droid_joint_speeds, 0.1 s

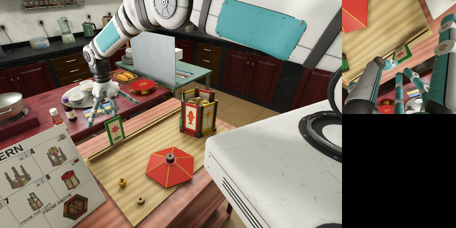R joints -30 69 51 0 61 8, 681 357 203, 0 -1 -100, 93 38 0, 23, tips 0 -19 146, 112 -37 130, 12 16 147, -11 16 147, -111 -36 131. Torso joints 863. Base. Camera -47 360 642, 77 -29 -56, -38 -93 -3

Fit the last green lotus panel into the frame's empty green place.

[0.00, 0.04, -0.05, 0.00, 0.01, 0.00, 0.86, 0.000, 0.000, 0.000, 0.000, 0.000, 0.000, 0.000, 0.000, 0.000, 0.000, 0.000, 0.000, 0.000, 0.000, 0.000, 0.000, 0.000, 0.000, 0.00]
